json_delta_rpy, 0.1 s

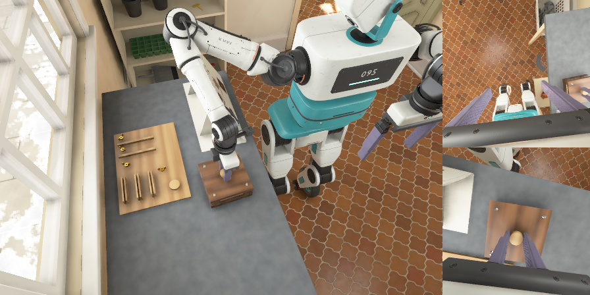R 186 -445 900, 0 0 -100, 100 8 0, 33. L 369 -56 1165, 0 0 -100, 0 -100 0, 128. Base. Camera 650 -576 1769, -55 14 -83, 26 97 -1

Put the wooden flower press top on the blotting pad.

{"right": {"position": {"x": -0.5, "y": 0.0, "z": -2.7}, "grip": 0.00}}
